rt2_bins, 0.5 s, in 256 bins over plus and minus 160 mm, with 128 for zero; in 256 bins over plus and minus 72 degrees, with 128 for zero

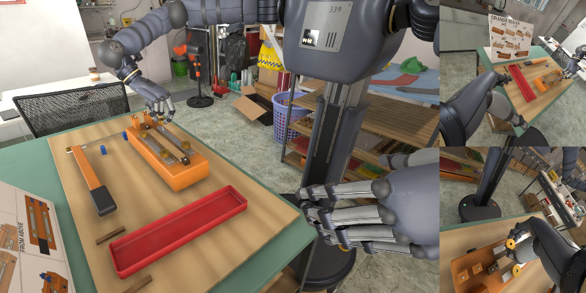R 495 -274 120, 0 0 -100, -64 77 0, 19, tips 15 29 124, 24 64 125, 6 64 125, -10 43 56, -22 42 51. L 518 298 255, -36 -74 -57, -93 31 18, 96, tips 15 12 123, 21 -106 124, 4 -106 125, -13 -107 122, -28 -104 102. Base. Camera 766 371 441, -51 -67 -54, -78 63 -3

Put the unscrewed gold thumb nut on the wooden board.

0 117 110 130 128 129 55 244 129 130 128 128 127 128 128 127 128 128 128 128 128 128 128 128 128 128 128 128 128 0 128 128 128 128 128 128 128 128 128 128 128 128 128 128 128 128 128 128
